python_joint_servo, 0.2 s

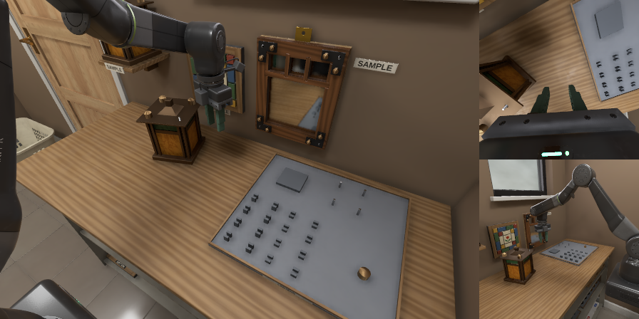R joints -9 48 63 0 69 28, 666 35 209, 0 0 -100, -33 -95 0, 38. Torso joints 521. Base. Camera 187 -341 596, 64 40 -66, 51 -86 -3
arm.servo_j([-0.164, 0.831, 1.106, 0.001, 1.205, 0.496])
arm.gripper.move(0.038)
torso.move(0.521)
base.move(0.000, 0.000, 0.000)

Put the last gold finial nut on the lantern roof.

arm.servo_j([-0.066, 0.816, 1.182, 0.000, 1.146, 0.232])
